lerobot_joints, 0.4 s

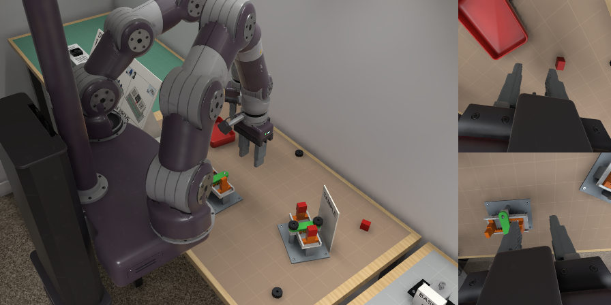R joints -27 20 27 105 1 28 20, 377 -27 172, -1 1 -100, 11 -99 -1, 45. L joints -1 44 19 84 -1 34 42, 505 182 113, -1 1 -100, 65 -76 -1, 38. Torso joints 824. Base. Camera -259 -756 1001, 47 60 -65, 80 -60 1
{"right_j1.pos": -26.8, "right_j2.pos": 20.5, "right_j3.pos": 26.8, "right_j4.pos": 104.7, "right_j5.pos": 1.1, "right_j6.pos": 28.0, "right_j7.pos": 19.7, "right_grip.pos": 48, "left_j1.pos": -1.3, "left_j2.pos": 43.6, "left_j3.pos": 19.3, "left_j4.pos": 83.5, "left_j5.pos": -1.1, "left_j6.pos": 34.1, "left_j7.pos": 42.4, "left_grip.pos": 40, "t1.pos": 824.3, "forward.pos": 0.0, "left.pos": 0.0, "turn_left.pos": 0.0}

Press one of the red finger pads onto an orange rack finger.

{"right_j1.pos": -10.6, "right_j2.pos": 23.5, "right_j3.pos": 22.9, "right_j4.pos": 98.0, "right_j5.pos": 0.1, "right_j6.pos": 35.7, "right_j7.pos": -3.1, "right_grip.pos": 48, "left_j1.pos": -7.3, "left_j2.pos": 54.7, "left_j3.pos": 17.3, "left_j4.pos": 73.0, "left_j5.pos": -0.6, "left_j6.pos": 35.4, "left_j7.pos": 54.6, "left_grip.pos": 40, "t1.pos": 824.3, "forward.pos": 0.0, "left.pos": 0.0, "turn_left.pos": 0.0}
